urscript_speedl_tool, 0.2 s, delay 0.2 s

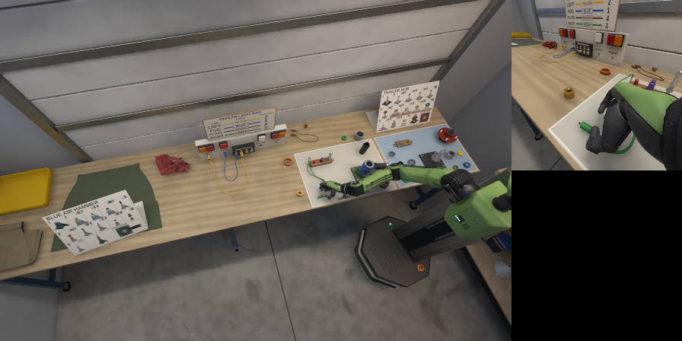R 421 1563 646, -43 87 -22, -54 -6 84, 17, tips 17 24 107, 17 69 108, 6 44 75, -10 40 66. Base. Camera 1600, 0 89 46, 100 0 0

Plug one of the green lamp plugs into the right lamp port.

speedl(in_tool([-0.020, -0.002, 0.068, 0.09, -0.02, 0.11]), a=5)
rq_move(211)
set_thumb([0.000, 0.000, 0.000])
set_index([0.000, 0.000, 0.000])
set_middle([0.000, 0.000, 0.000])
set_ring([0.000, 0.000, 0.000])
set_base([0.000, 0.000, 0.00])
